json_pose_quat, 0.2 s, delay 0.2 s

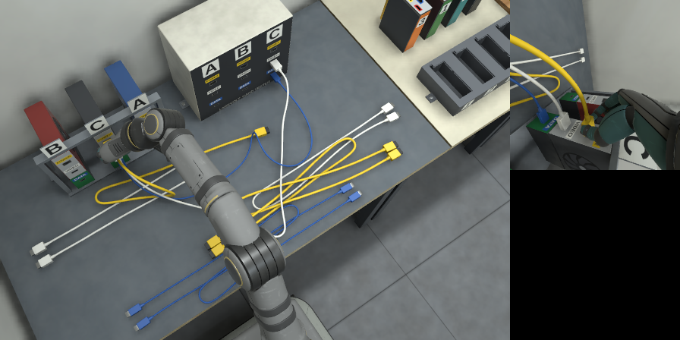R 655 79 152, 62 2 -78, -3 100 1, 6, tips 16 27 103, 13 53 105, 6 38 53. Base. Camera 93 60 1127, 32 -21 -92, -55 -83 0
{"arm": {"position": [0.655, 0.079, 0.152], "rotation": [0.329, -0.012, 0.944, 0.007], "gripper": 0.006, "thumb": [0.016, 0.027, 0.103], "index": [0.013, 0.053, 0.105], "middle": [0.006, 0.038, 0.053]}, "base": [0.000, 0.000, 0.000]}

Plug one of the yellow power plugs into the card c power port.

{"arm": {"position": [0.653, 0.080, 0.151], "rotation": [0.330, -0.008, 0.944, 0.006], "gripper": 0.000, "thumb": [0.018, 0.059, 0.087], "index": [0.020, 0.020, 0.087], "middle": [0.006, 0.037, 0.053]}}
